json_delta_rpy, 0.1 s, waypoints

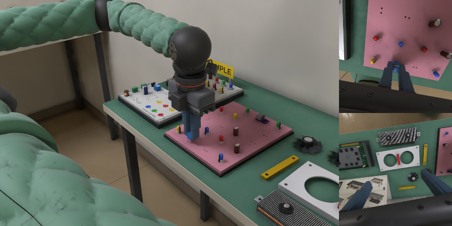R 560 -624 247, 0 0 -100, 0 100 0, 110. L 510 -266 28, 0 0 -100, -10 -100 0, 14. Base. Camera 47 -723 459, 57 65 -50, 73 -68 -5

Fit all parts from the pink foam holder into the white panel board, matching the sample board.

{"right": {"position": {"x": -0.3, "y": -0.4, "z": 0.0}, "rotation": {"roll": 0.0, "pitch": -0.1, "yaw": 0.0}}, "left": {"position": {"x": 1.3, "y": 12.9, "z": 28.8}, "rotation": {"roll": 0.0, "pitch": 0.3, "yaw": 0.0}, "grip": 0.00}, "base": {"forward": 0.0, "left": -0.3, "turn_left": 0.0}}
